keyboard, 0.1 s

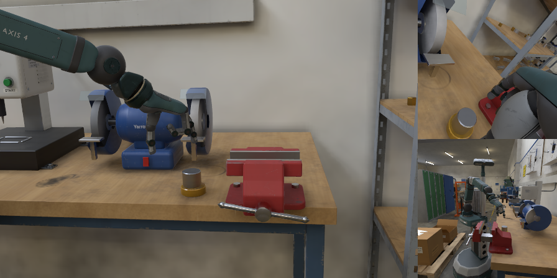R -89 236 929, 6 98 21, 93 -13 34, 57, tips 15 -2 124, 15 96 126, 6 43 74. Camera 1245, -1 24 97, 100 4 0

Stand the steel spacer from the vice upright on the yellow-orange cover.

> a6 r7 s4 i1 l1
